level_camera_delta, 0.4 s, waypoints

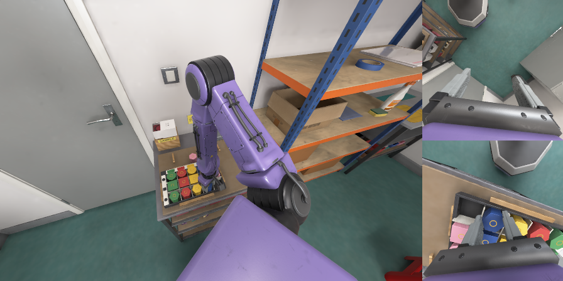R -11 682 328, 0 100 0, -66 0 -75, 43. L -548 280 -149, 0 100 0, -64 0 -77, 94. Base. Head -50 47. Camera 1507, 0 73 69, 100 0 0

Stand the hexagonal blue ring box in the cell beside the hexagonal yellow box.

R500500501500500500518 L500500500 B500500500
